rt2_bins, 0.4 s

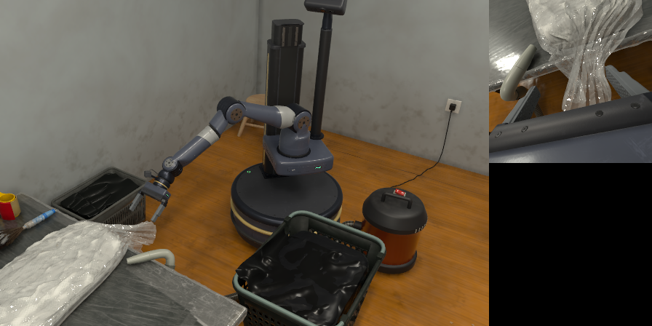R 380 -726 108, 56 -60 -57, -73 -68 0, 110. Camera 1889 -658 1229, -83 19 -52, 21 98 2

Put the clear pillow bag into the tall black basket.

0 128 128 108 128 128 128 0
